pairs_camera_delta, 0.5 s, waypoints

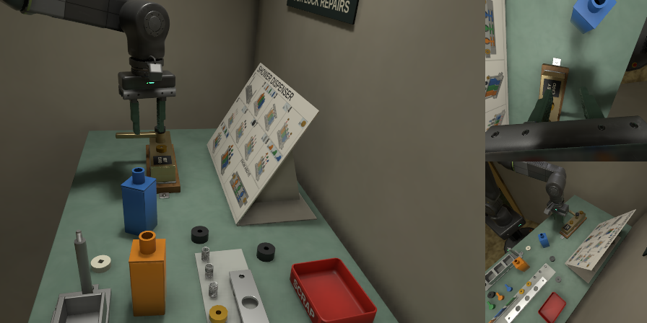R -210 -77 841, -8 90 44, -88 14 -46, 43. Camera 498, 8 -89 -45

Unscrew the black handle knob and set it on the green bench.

position x=-6 y=-55 z=+142 rotation rx=-2.2 ry=+31.9 rz=+15.5
